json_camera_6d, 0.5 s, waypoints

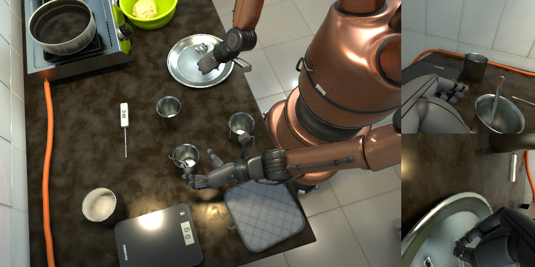R 25 -229 1041, -4 -12 99, -86 51 3, 0, tips 13 34 104, 15 46 105, 6 38 53, -9 36 47. L -6 86 806, -63 -29 72, 66 -69 29, 81, tips 13 11 103, 18 -89 104, 3 -90 105, -11 -90 103. Camera 872, -4 -42 -91
{"right": {"position": [0.025, -0.229, 1.041], "rotation": [0.505, 0.854, 0.120, -0.862, 0.506, 0.030], "gripper": 0.000, "thumb": [0.013, 0.034, 0.104], "index": [0.015, 0.046, 0.105], "middle": [0.006, 0.038, 0.053], "ring": [-0.009, 0.036, 0.047]}, "left": {"position": [-0.006, 0.086, 0.806], "rotation": [-0.410, -0.661, -0.629, 0.661, -0.690, 0.295], "gripper": 0.081, "thumb": [0.013, 0.011, 0.103], "index": [0.018, -0.089, 0.104], "middle": [0.003, -0.090, 0.105], "ring": [-0.011, -0.090, 0.103]}}

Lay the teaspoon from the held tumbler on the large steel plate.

{"right": {"position": [0.024, -0.231, 1.014], "rotation": [0.482, 0.876, 0.036, -0.876, 0.482, 0.001], "gripper": 0.012, "thumb": [0.013, 0.022, 0.104], "index": [0.013, 0.057, 0.105], "middle": [0.006, 0.037, 0.057], "ring": [-0.009, 0.034, 0.053]}, "left": {"position": [-0.033, 0.079, 0.852], "rotation": [-0.411, -0.661, -0.628, 0.660, -0.691, 0.295], "gripper": 0.081, "thumb": [0.013, 0.011, 0.103], "index": [0.017, -0.090, 0.104], "middle": [0.003, -0.090, 0.105], "ring": [-0.011, -0.090, 0.102]}}
